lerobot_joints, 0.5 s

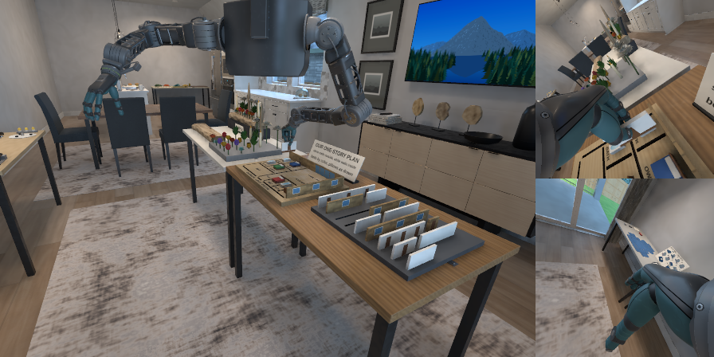R joints 78 110 -97 128 -116 39 -151, 391 -472 1207, 0 0 -100, 100 -1 0, 96, tips 15 -12 123, 21 106 124, 4 106 125, -13 107 122. L joints -12 29 -126 103 -17 -47 -15, -352 45 966, -4 -4 -100, 74 68 -6, 3, tips 15 -36 124, 23 -54 125, 6 -54 125, -10 -42 56. Torso joints 618. Base. Camera 1198 327 1366, -90 -24 -37, -26 97 2
{"right_j1.pos": 78.2, "right_j2.pos": 110.1, "right_j3.pos": -96.6, "right_j4.pos": 127.7, "right_j5.pos": -115.5, "right_j6.pos": 39.4, "right_j7.pos": -150.8, "right_grip.pos": 100, "right_thumb_x.pos": 15.0, "right_thumb_y.pos": -12.0, "right_thumb_z.pos": 123.1, "right_index_x.pos": 21.1, "right_index_y.pos": 105.7, "right_index_z.pos": 124.2, "right_middle_x.pos": 4.0, "right_middle_y.pos": 106.3, "right_middle_z.pos": 125.3, "right_ring_x.pos": -12.5, "right_ring_y.pos": 106.7, "right_ring_z.pos": 121.6, "left_j1.pos": -11.9, "left_j2.pos": 29.2, "left_j3.pos": -125.6, "left_j4.pos": 103.0, "left_j5.pos": -17.0, "left_j6.pos": -46.8, "left_j7.pos": -14.9, "left_grip.pos": 3, "left_thumb_x.pos": 14.6, "left_thumb_y.pos": -35.6, "left_thumb_z.pos": 124.0, "left_index_x.pos": 23.4, "left_index_y.pos": -53.6, "left_index_z.pos": 125.4, "left_middle_x.pos": 5.8, "left_middle_y.pos": -54.2, "left_middle_z.pos": 124.8, "left_ring_x.pos": -9.8, "left_ring_y.pos": -42.2, "left_ring_z.pos": 55.9, "t1.pos": 618.0, "forward.pos": 0.0, "left.pos": 0.0, "turn_left.pos": 0.0}

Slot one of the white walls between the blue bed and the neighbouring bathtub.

{"right_j1.pos": 78.2, "right_j2.pos": 110.2, "right_j3.pos": -96.5, "right_j4.pos": 127.8, "right_j5.pos": -115.5, "right_j6.pos": 39.5, "right_j7.pos": -150.8, "right_grip.pos": 100, "right_thumb_x.pos": 14.9, "right_thumb_y.pos": -12.0, "right_thumb_z.pos": 123.1, "right_index_x.pos": 21.1, "right_index_y.pos": 105.6, "right_index_z.pos": 124.3, "right_middle_x.pos": 3.9, "right_middle_y.pos": 106.3, "right_middle_z.pos": 125.3, "right_ring_x.pos": -12.6, "right_ring_y.pos": 106.7, "right_ring_z.pos": 121.6, "left_j1.pos": -12.6, "left_j2.pos": 29.0, "left_j3.pos": -124.8, "left_j4.pos": 101.1, "left_j5.pos": -16.8, "left_j6.pos": -45.2, "left_j7.pos": -15.6, "left_grip.pos": 0, "left_thumb_x.pos": 16.1, "left_thumb_y.pos": -48.4, "left_thumb_z.pos": 119.7, "left_index_x.pos": 21.9, "left_index_y.pos": -45.7, "left_index_z.pos": 121.9, "left_middle_x.pos": 5.6, "left_middle_y.pos": -49.2, "left_middle_z.pos": 122.4, "left_ring_x.pos": -9.8, "left_ring_y.pos": -41.8, "left_ring_z.pos": 56.6, "t1.pos": 617.6, "forward.pos": 0.1, "left.pos": -0.2, "turn_left.pos": 0.0}
